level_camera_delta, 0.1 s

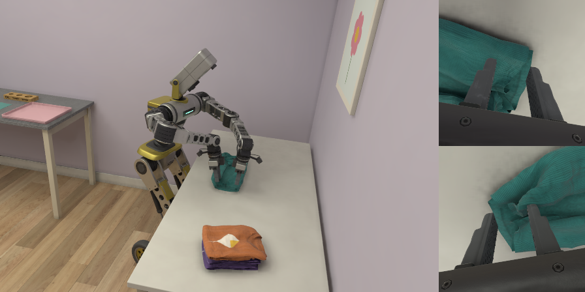R 67 900 1583, 20 98 -3, 18 -1 98, 36. L 169 900 1566, -10 100 1, -18 0 -98, 36. Base. Camera 1735, 3 41 91, 100 -8 0

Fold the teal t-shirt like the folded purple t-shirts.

R500514501501500500500 L500515501501500499500 B500500500
